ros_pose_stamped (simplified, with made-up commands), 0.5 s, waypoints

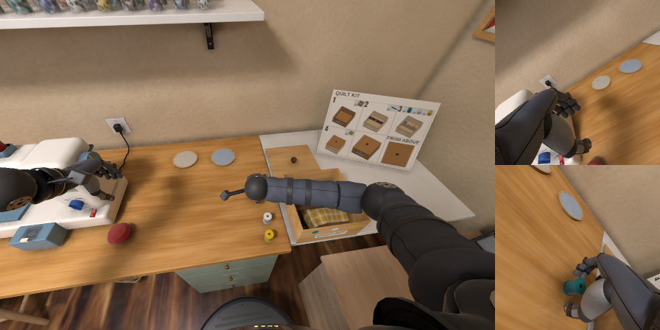R 532 -104 26, 0 -20 -98, 100 1 0, 50, tips 15 14 124, 24 79 125, 6 80 125, -10 40 66, -21 39 60. L 488 324 226, 13 -14 -98, -99 1 -14, 54, tips 15 -12 125, 21 -81 125, 4 -81 125, -13 -82 122, -28 -84 109. Base. Head -8 48. Camera 128 -11 657, 66 -9 -74, -14 -99 0
right_pose: {position: {x: 0.5325, y: -0.1035, z: 0.0262}, orientation: {x: 0.700, y: 0.707, z: -0.072, w: 0.073}}
right_gripper: {position: 0.0504}
right_thumb: {thumb_x: 0.0151, thumb_y: 0.0142, thumb_z: 0.1243}
right_index: {index_x: 0.0237, index_y: 0.0794, index_z: 0.1251}
right_middle: {middle_x: 0.0060, middle_y: 0.0797, middle_z: 0.1250}
right_ring: {ring_x: -0.0096, ring_y: 0.0397, ring_z: 0.0661}
right_little: {little_x: -0.0209, little_y: 0.0394, little_z: 0.0597}
left_pose: {position: {x: 0.4880, y: 0.3241, z: 0.2263}, orientation: {x: 0.699, y: -0.709, z: 0.096, w: 0.000}}
left_gripper: {position: 0.0544}
left_thumb: {thumb_x: 0.0147, thumb_y: -0.0120, thumb_z: 0.1245}
left_index: {index_x: 0.0212, index_y: -0.0813, index_z: 0.1252}
left_middle: {middle_x: 0.0037, middle_y: -0.0815, middle_z: 0.1253}
left_ring: {ring_x: -0.0128, ring_y: -0.0819, ring_z: 0.1219}
left_little: {little_x: -0.0280, little_y: -0.0844, little_z: 0.1093}
base: {forward: 0.0000, left: 0.0000, turn_left: 0.000}
head: {pan: -0.139, tilt: 0.836}

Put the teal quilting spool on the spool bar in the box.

right_pose: {position: {x: 0.5327, y: -0.1037, z: 0.0266}, orientation: {x: 0.700, y: 0.707, z: -0.072, w: 0.073}}
right_gripper: {position: 0.0244}
right_thumb: {thumb_x: 0.0151, thumb_y: 0.0259, thumb_z: 0.1244}
right_index: {index_x: 0.0237, index_y: 0.0682, index_z: 0.1252}
right_middle: {middle_x: 0.0060, middle_y: 0.0689, middle_z: 0.1251}
right_ring: {ring_x: -0.0097, ring_y: 0.0396, ring_z: 0.0661}
right_little: {little_x: -0.0215, little_y: 0.0395, little_z: 0.0599}
left_pose: {position: {x: 0.4879, y: 0.3240, z: 0.2262}, orientation: {x: 0.699, y: -0.709, z: 0.096, w: 0.000}}
left_gripper: {position: 0.0543}
left_thumb: {thumb_x: 0.0148, thumb_y: -0.0122, thumb_z: 0.1245}
left_index: {index_x: 0.0212, index_y: -0.0815, index_z: 0.1252}
left_middle: {middle_x: 0.0038, middle_y: -0.0816, middle_z: 0.1253}
left_ring: {ring_x: -0.0128, ring_y: -0.0821, ring_z: 0.1219}
left_little: {little_x: -0.0279, little_y: -0.0844, little_z: 0.1093}
base: {forward: 0.0000, left: 0.0000, turn_left: -0.001}
